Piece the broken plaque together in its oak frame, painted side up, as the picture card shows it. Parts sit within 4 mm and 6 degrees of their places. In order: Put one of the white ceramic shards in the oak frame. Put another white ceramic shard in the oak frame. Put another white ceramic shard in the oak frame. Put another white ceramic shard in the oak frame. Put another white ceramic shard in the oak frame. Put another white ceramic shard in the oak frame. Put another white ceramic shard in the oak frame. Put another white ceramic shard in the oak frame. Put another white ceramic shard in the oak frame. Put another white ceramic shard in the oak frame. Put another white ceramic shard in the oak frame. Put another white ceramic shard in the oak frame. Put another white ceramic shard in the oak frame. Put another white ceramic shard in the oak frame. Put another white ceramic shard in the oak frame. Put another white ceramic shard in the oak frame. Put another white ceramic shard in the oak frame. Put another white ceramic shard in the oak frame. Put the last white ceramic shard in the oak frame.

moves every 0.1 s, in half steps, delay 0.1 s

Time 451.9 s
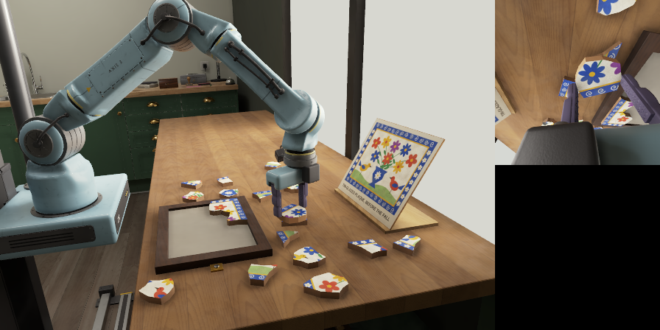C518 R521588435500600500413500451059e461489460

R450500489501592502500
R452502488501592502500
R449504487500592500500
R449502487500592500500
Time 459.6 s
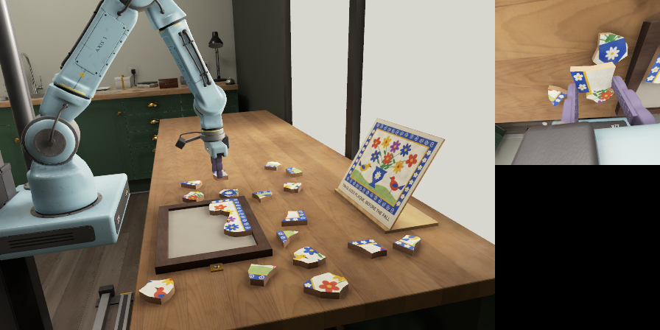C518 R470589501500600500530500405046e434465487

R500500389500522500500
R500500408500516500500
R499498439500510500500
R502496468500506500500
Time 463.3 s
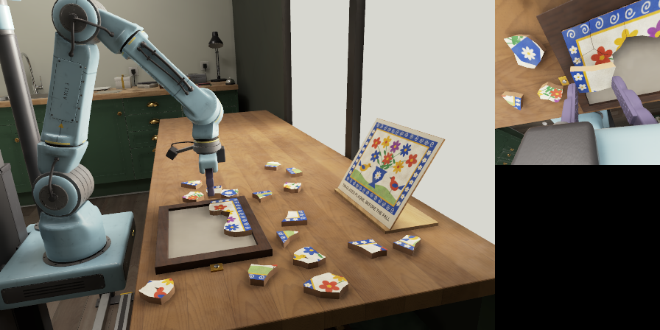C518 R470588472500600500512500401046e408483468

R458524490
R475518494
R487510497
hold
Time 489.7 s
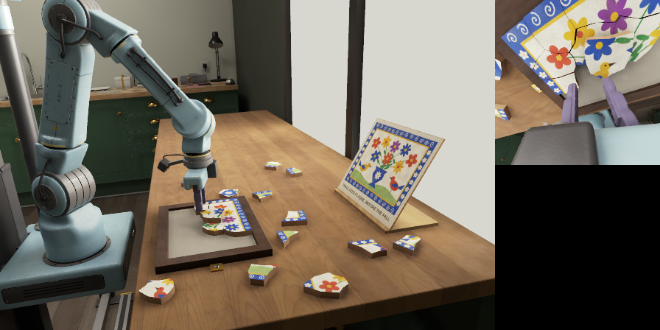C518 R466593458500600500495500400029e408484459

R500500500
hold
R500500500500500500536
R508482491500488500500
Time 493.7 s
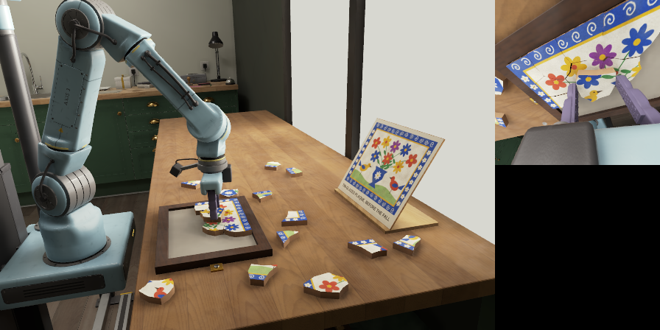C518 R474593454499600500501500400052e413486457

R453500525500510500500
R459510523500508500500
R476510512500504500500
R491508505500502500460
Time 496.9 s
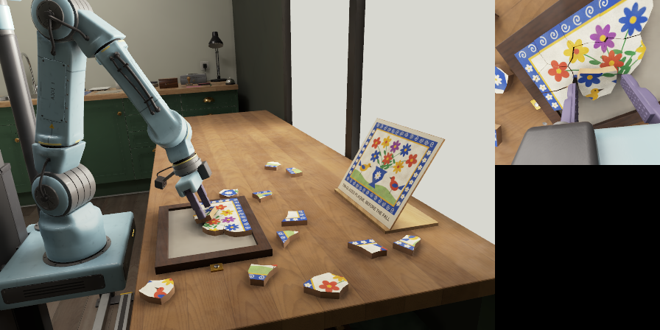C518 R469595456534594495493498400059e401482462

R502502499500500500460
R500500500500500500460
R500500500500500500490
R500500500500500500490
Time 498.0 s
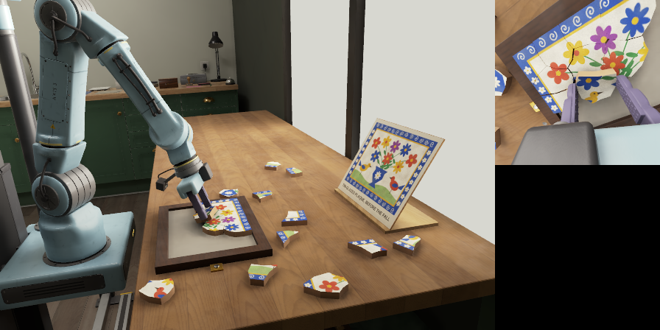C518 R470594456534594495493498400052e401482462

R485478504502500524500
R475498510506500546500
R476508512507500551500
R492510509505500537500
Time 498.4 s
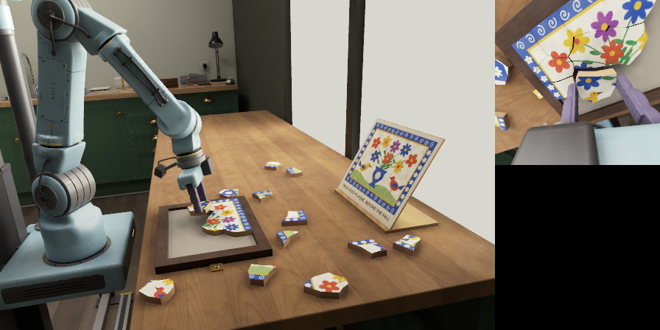C518 R466592457514599498493499400052e401482462

R504508505502500522500
R506506501502500509500
hold
R500500500
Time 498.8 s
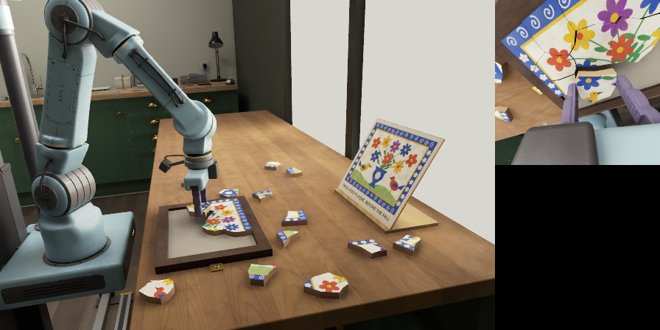C518 R466594458500600500493500400052e409484460

hold
R500500500
R500504500
R500510500
R500516500
R500516500
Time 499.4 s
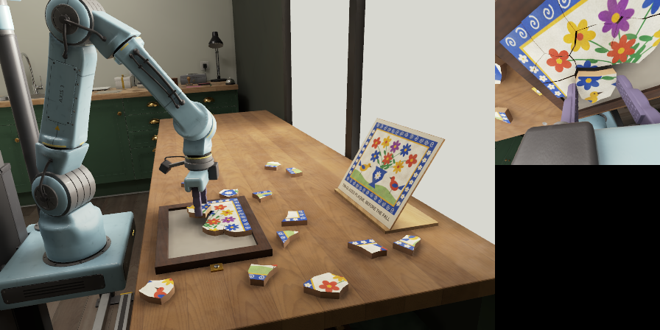C518 R466594458500600500493500400052e409484460

R500510500
R501506502
R504502505
R505500503500500500510
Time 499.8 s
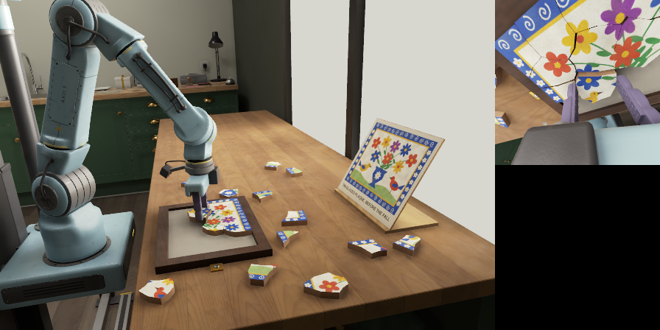C518 R466597458500600500493500400052e411485459

R504500502500500500506
hold
hold
hold
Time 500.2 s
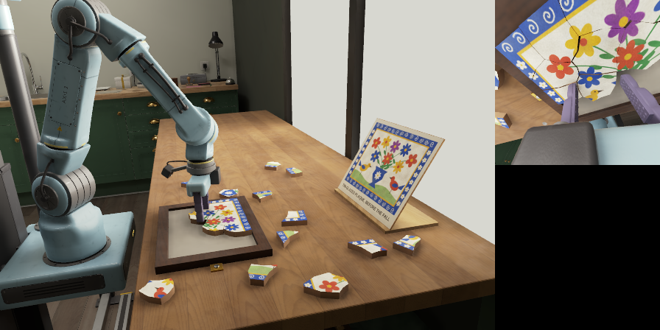C518 R467597459500600500493500400058e412485459

hold
R498486501
R499472506500494500503
R506462536500468500500
R514464571500442500506
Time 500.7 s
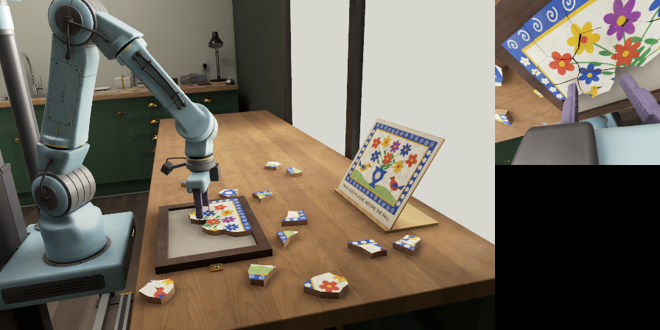C518 R467594459500600500495500400058e410484460

R518476589500428500500
R516490590500424500500
R516500590500424500503
R516502590500424500500
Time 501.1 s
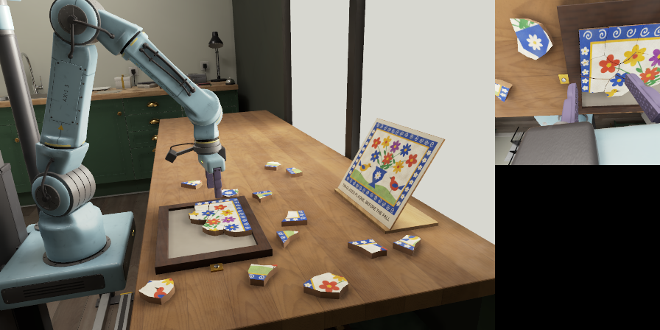C518 R470589476500600500543500410064e410484463

R514506578500434500500
R513506564500446500500e532512502
R508506542500464500500e524510498
R506504523502480499500e514506501
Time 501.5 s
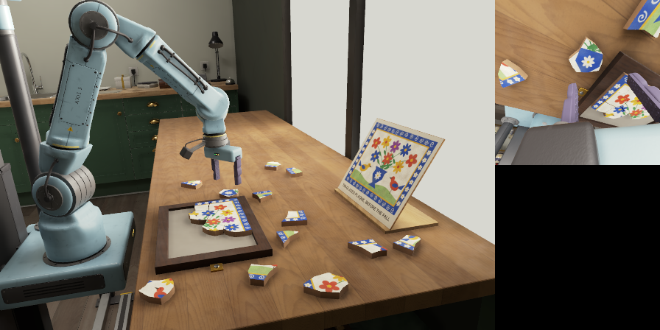C518 R474590494500600499583500444067e418487466

R502502512502492499500
R500500503500498500500
hold
hold
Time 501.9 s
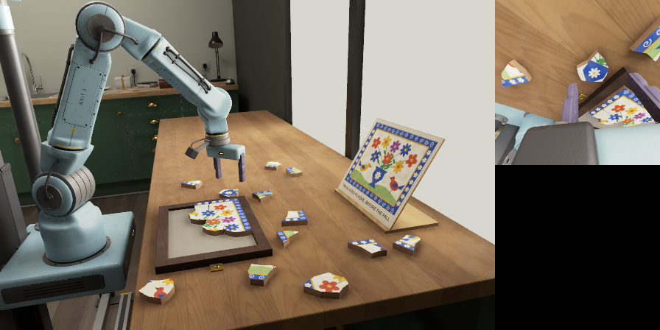C518 R474590496500600500586500450067e418487466

R500520500
R499538498500500500492
R499546498
R500540500
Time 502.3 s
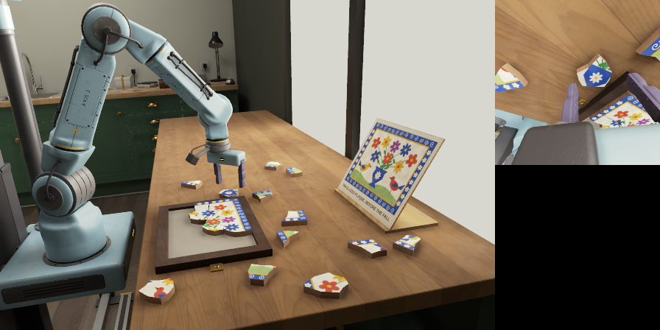C518 R474596496500600500586500449063e421488466

R500528500
R502514499500500500460
R500504500500500500460
R500502500500500500460
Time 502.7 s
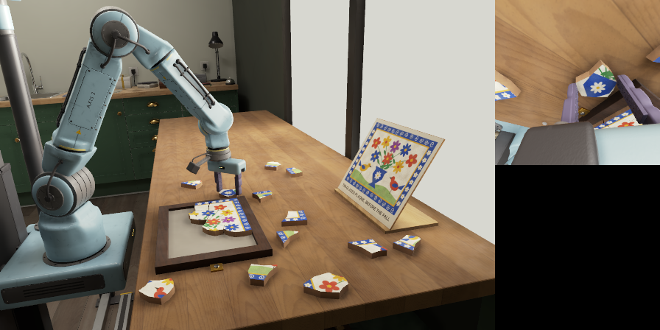C518 R474601496500600500586500449053e425490467

R500502500500500500490
R500502500500500500490
R500502500501500502490
hold
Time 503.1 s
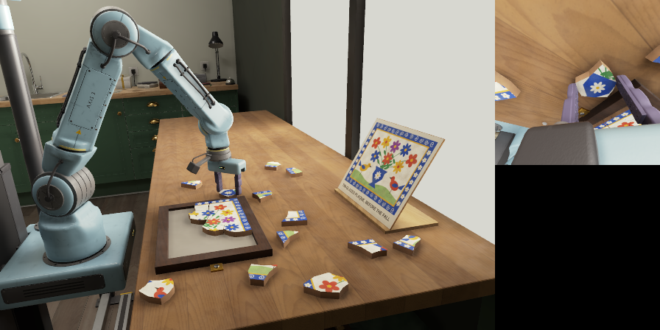C518 R474601496500600499586500449052e425490467

hold
R498502501500500500500
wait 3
R500484500
R498466494
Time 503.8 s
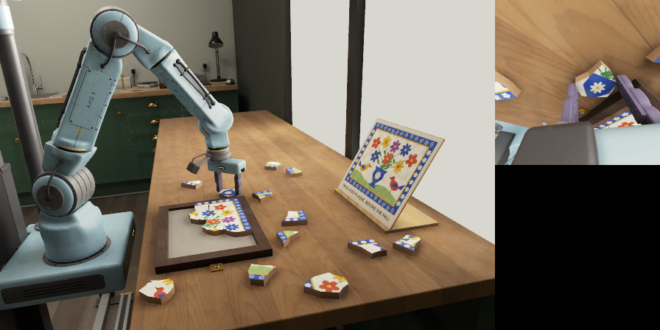C518 R474601496500600500586500449052e425490467

R488448466500504500500
R480446434500508500500
R471460410500510500500
R469482401500510500500
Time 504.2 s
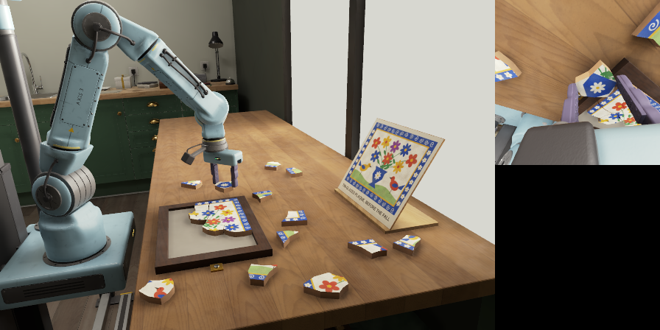C518 R472591489500600500585500447052e415486464

R467496398500510500500
R467500398500510500500
R465504397498512501500
R468508400498512501500
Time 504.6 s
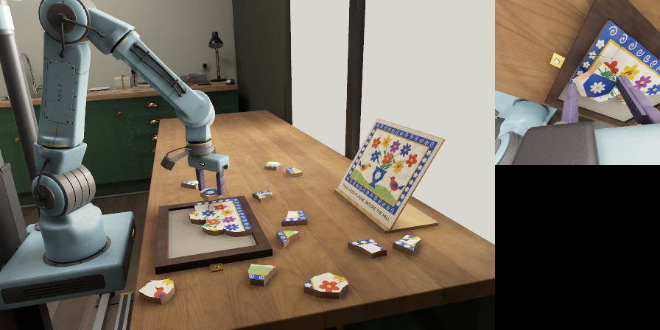C518 R465589467500600500580500441052e404482460

R472514412500510500500
R477516431500506500500
R488514456500504500500
R493512475
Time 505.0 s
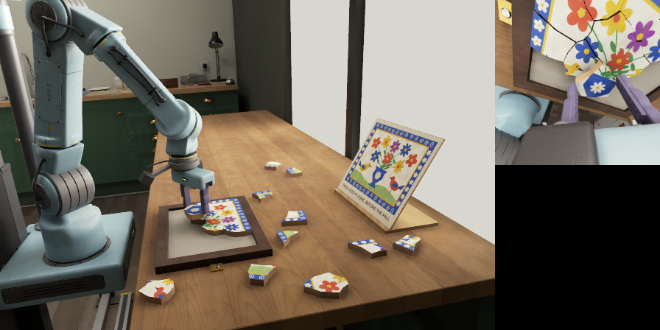C518 R458592448500600500576500435052e401482456

R497506490
hold
hold
R500504500
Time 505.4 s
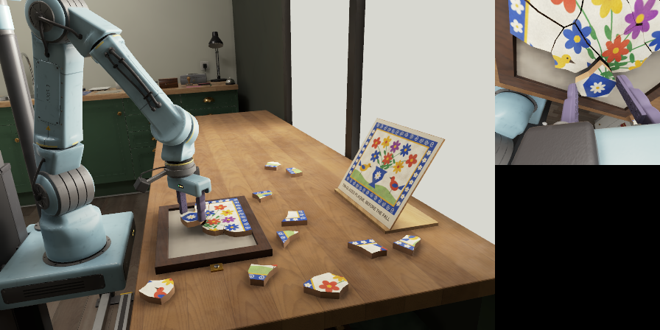C518 R457593445500600501575501434052e402482455

R500508500
R500514500
R500518500
R500516500
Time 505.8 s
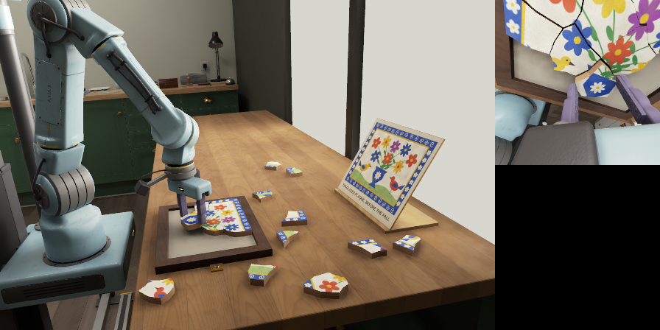C518 R457595445500600501575501434052e403483454

R503508500
R503502503
R504500505500500500510
R503500503500500500506
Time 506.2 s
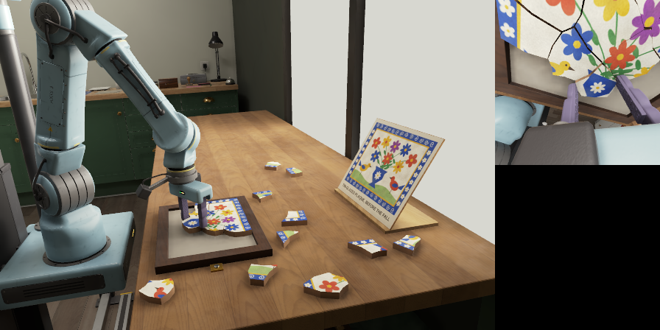C518 R458597445500600501575501434052e405483453

hold
hold
hold
hold
R500486500
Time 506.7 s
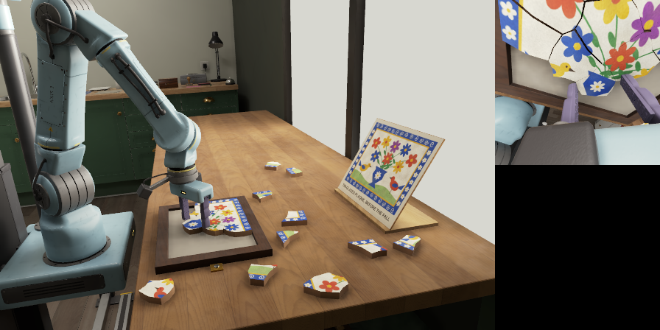C518 R458597446500600501575501434059e405483453

R501472494500506500503
R501464460500534500500
R503464421500564500504
R502474401500578500500
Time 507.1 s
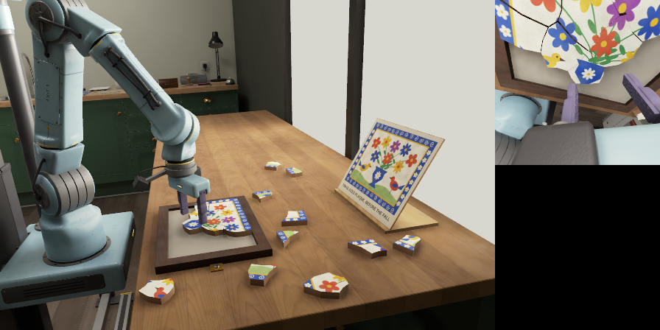C518 R458591440500600500563500422064e402482454

R503490402500580500504
R504498399500582500500
R502500398498582501500
R502502401498580501500
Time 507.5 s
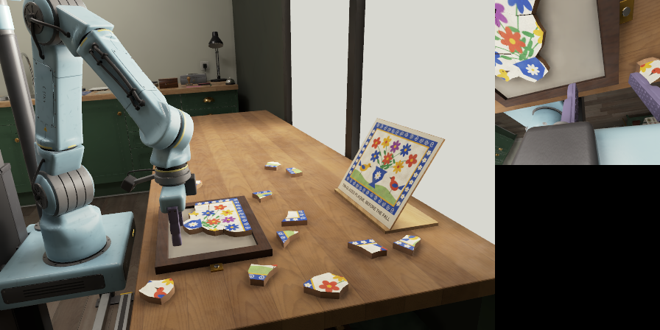C518 R459589418500600500506500400069e403484449

R503504402500578500500
R502506411500570500500e523518458
R502508432500556500500
R501508453500538500500
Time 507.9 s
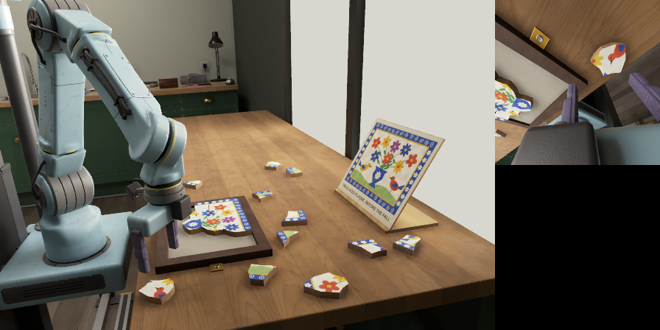C518 R459590398499600500453500412069e409487440

R501506473500522500500
R501502489498510501500
R500500497
hold
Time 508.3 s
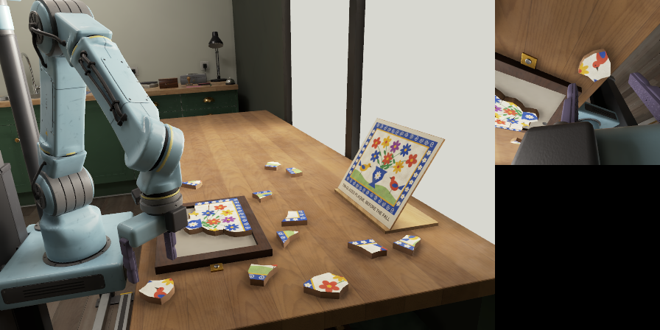C518 R459591393499600500440500420069e412489437

hold
R500520500
R500538500500500500492
R502546499
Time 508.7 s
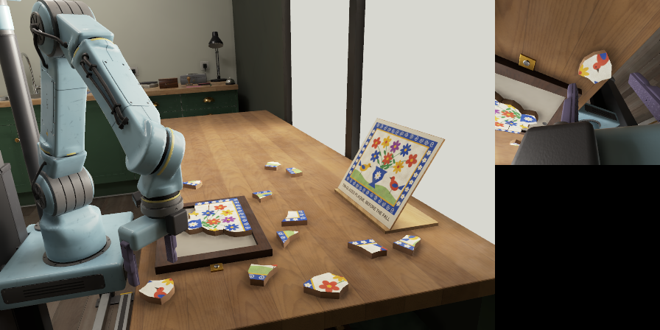C518 R459595393499600500440499420067e414490435

R503540500
R502526499
R500512500500500500460
R498504501500500500460
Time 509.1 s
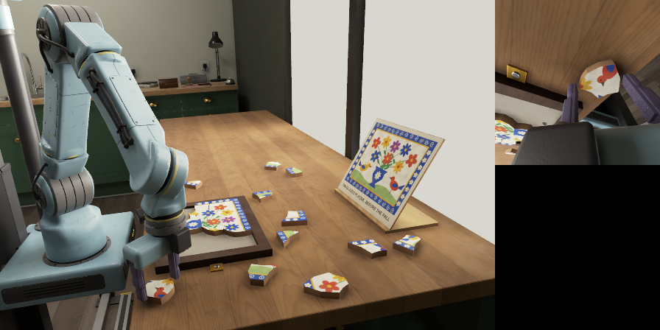C518 R459601393499600500440499420059e416492433

R500502500500500500460
R500502500500500500490
R501502502500500500490
R501502502500500500490
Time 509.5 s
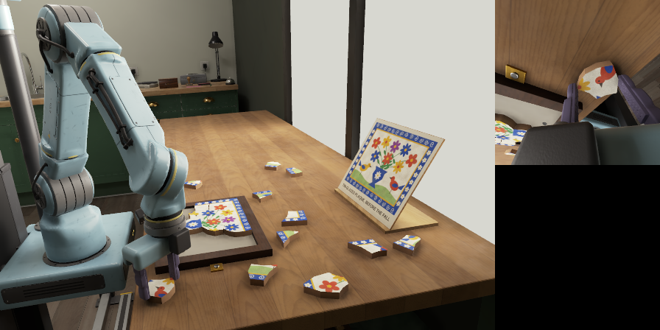C518 R459601393499600500440499420055e416492433

hold
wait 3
R500484500
R502466506502502499500
R512450531500518500500
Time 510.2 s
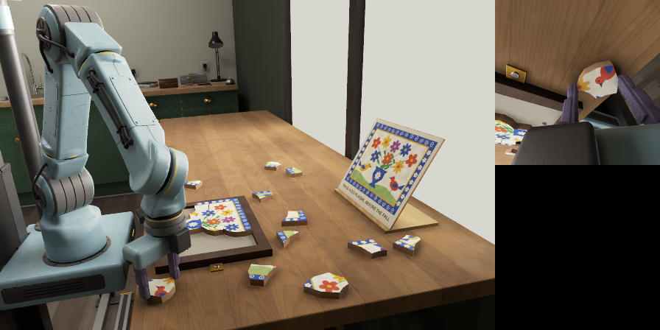C518 R459600393499600500440499420054e416492434

R525446562500534500500
R534460583500546500500
R537482591500554500500
R540498597500556500500
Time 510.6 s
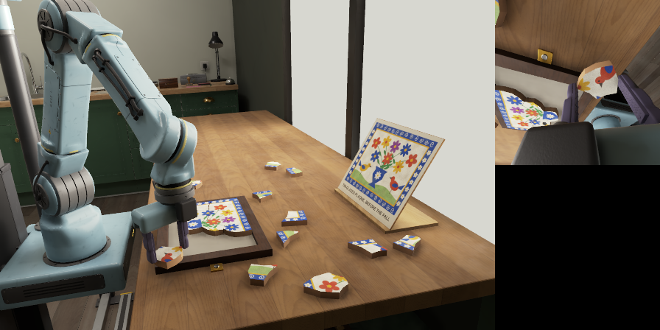C518 R464590404500600500424500435054e413488443

R537506594500554500500
R533514582500550500500
R529518564500540500500
R517514540502526499500
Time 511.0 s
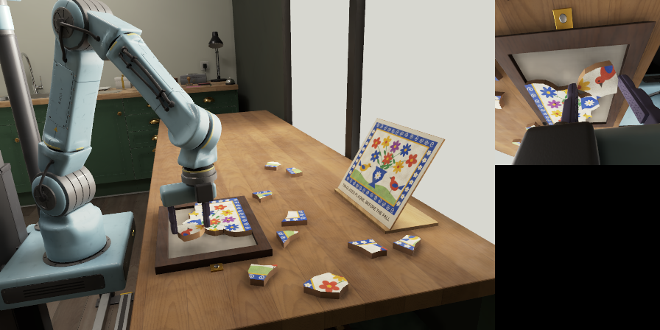C518 R473591425499600499404499473054e417487454

R509510524502514499500
R503506510
hold
hold
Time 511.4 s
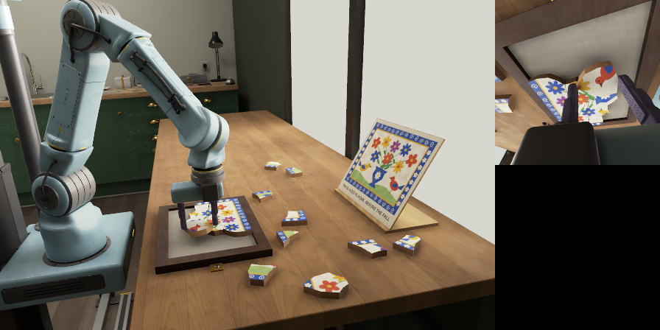C518 R475593430500600500402500482054e418488455

hold
R502504499
R502508499
R502514499
R500518500
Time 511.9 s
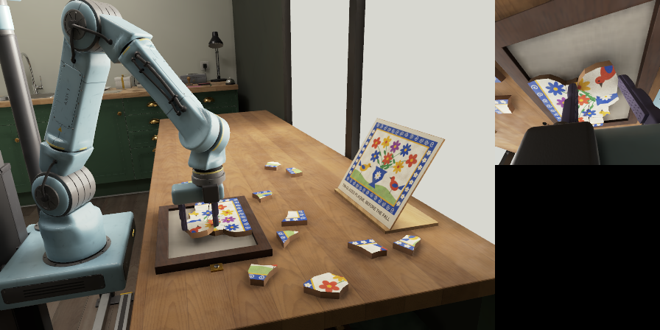C518 R475594429500600500402500482054e419488455

R500516500
R501508502
R503504503
R502502506500500500510
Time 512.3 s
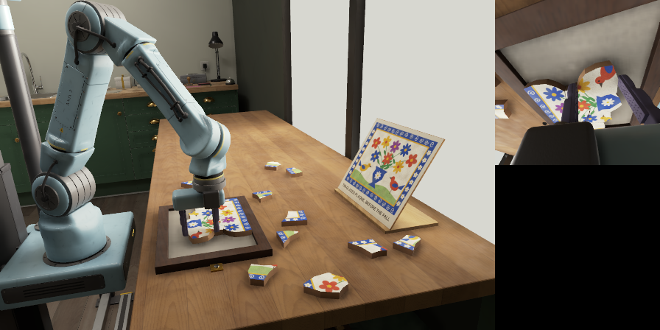C518 R475597430500600500402500482054e421489454

R501500504500500500506
hold
hold
hold
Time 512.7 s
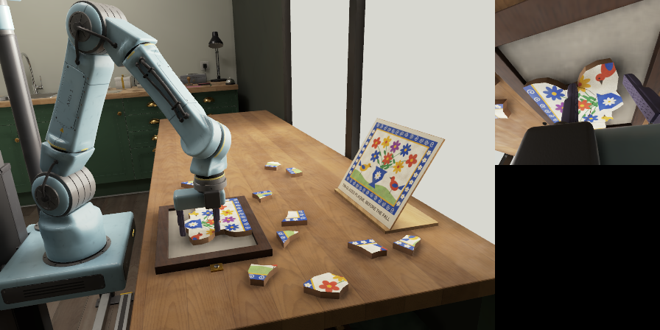C518 R475597430500600500402500482061e421489455

hold
R500486500
R500472497500494500497
R509466482500464500500
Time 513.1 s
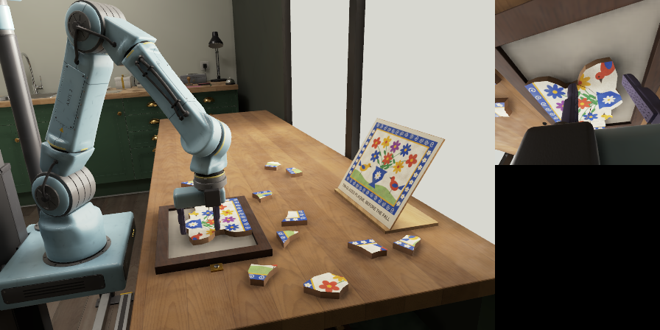C518 R475595430500600500402500482060e420489455

R519470466500432500496
R522478457500416500500
R520486458500414500497
R521492460499412498500
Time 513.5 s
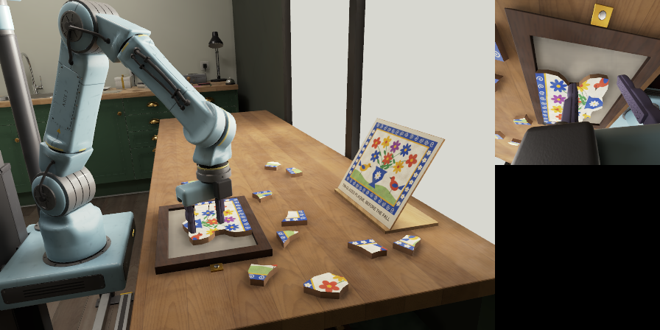C518 R479590423500600500423500437052e419489451

R521496460499414498500e507512458
R521498460500414500500
R520500458500414500500
R520502461500414500500
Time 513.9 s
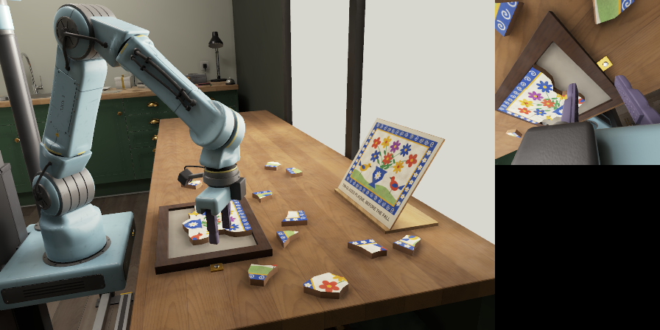C518 R484589414500600501483501401051e421492440

R520500458499412498500
R520502461499416498500
R520502461500414500500
R520504458500412500500
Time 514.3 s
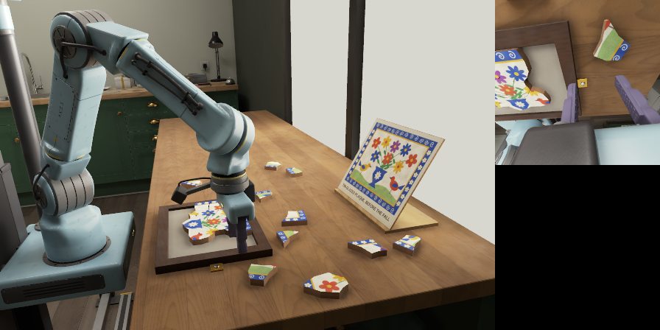C518 R488589406500600500539500408051e423495434

R519506459499416498500
R518506465499426498500
R516506472500438500500
R511504481500460500500
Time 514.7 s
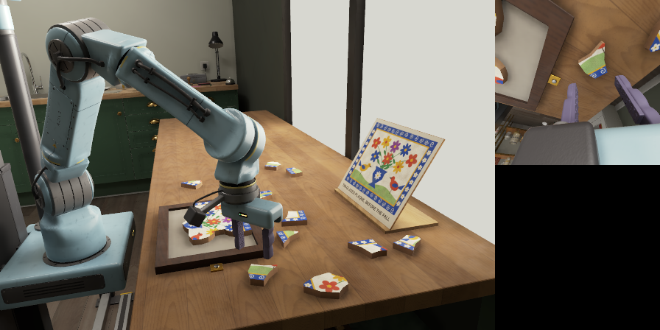C518 R492590398500600500584500445051e424500425

R506502488500478500500
R502502496500490500500
hold
hold
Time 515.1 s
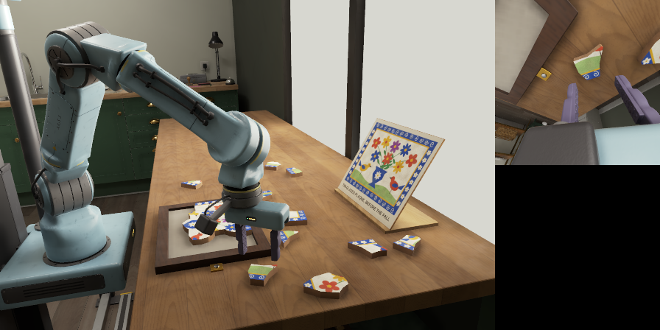C518 R493591396500600501591501459051e425502422

hold
R500518500
R498538501500502500493
R500546500
R500540500
